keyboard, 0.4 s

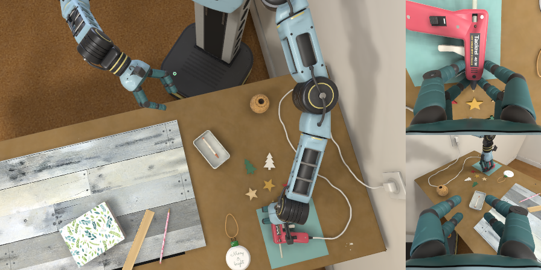R -108 825 246, 72 53 -44, -52 -1 -85, 40, tips 19 -28 131, 19 28 131, -19 28 131, -19 -28 131. L 242 1056 -91, 2 99 -14, -99 0 -11, 27, tips 19 24 130, 19 -20 131, -19 -13 130, -19 15 131. Camera 1085, 0 99 17, 100 0 0

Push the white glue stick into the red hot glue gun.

L> z23 thumb 0 15 2 index 0 -17 2 middle 0 -23 1 ring 0 22 1
